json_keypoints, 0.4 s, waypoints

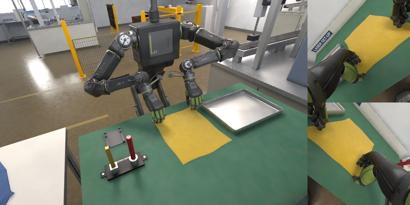R 418 -195 29, 1 0 -100, 99 17 1, 40, tips 15 20 124, 21 74 125, 4 75 126, -13 75 122, -28 76 110. L 418 11 28, 2 -1 -100, -99 15 -2, 40, tips 15 -19 125, 21 -74 125, 4 -75 125, -12 -75 122, -28 -77 109. Base. Camera 1005 -453 571, -76 31 -57, 42 90 -7
{"right": {"points": [416.7, -195.5, 149.4, 388.3, -200.2, 29.2, 447.1, -190.0, 29.7], "thumb": [15.0, 19.7, 124.4], "index": [21.1, 74.1, 125.4], "middle": [4.2, 74.5, 125.6], "ring": [-12.9, 75.1, 121.8], "little": [-27.7, 76.4, 109.5]}, "left": {"points": [415.4, 11.9, 147.6, 387.9, 15.5, 27.1, 447.5, 6.5, 28.3], "thumb": [15.2, -19.2, 124.6], "index": [20.9, -74.2, 125.1], "middle": [4.1, -74.8, 125.3], "ring": [-12.4, -75.4, 121.7], "little": [-27.6, -77.0, 109.0]}, "base": [0.0, 0.0, 0.000]}

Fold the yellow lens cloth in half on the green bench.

{"right": {"points": [418.1, -195.3, 135.0, 389.8, -200.0, 14.7, 448.2, -189.9, 15.2], "thumb": [15.1, 19.5, 124.4], "little": [-27.6, 76.5, 109.5]}, "left": {"points": [416.8, 8.7, 134.2, 389.1, 12.3, 13.6, 449.0, 3.3, 14.8], "thumb": [15.3, -18.5, 124.3], "index": [20.9, -73.9, 125.2], "middle": [4.1, -74.1, 124.8], "little": [-27.6, -77.2, 109.1]}}
